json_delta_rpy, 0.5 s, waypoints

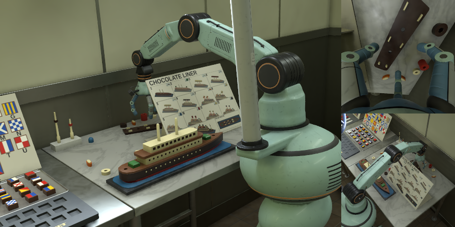R 658 47 894, 1 0 -100, 94 -34 1, 92, tips 0 -54 146, 47 27 147, -47 27 146. Base. Camera -776 1048 1430, 75 -59 -30, -63 -77 -6

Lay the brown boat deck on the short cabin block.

{"arm": {"position": {"x": -0.8, "y": -1.8, "z": -62.6}, "rotation": {"roll": -0.2, "pitch": -0.5, "yaw": -0.5}, "thumb": {"thumb_x": 0.0, "thumb_y": 0.2, "thumb_z": 0.0}, "index": {"index_x": -0.1, "index_y": 0.0, "index_z": 0.1}, "middle": {"middle_x": 0.3, "middle_y": -0.1, "middle_z": 0.0}}, "base": {"forward": -0.1, "left": 0.0, "turn_left": 0.0}}
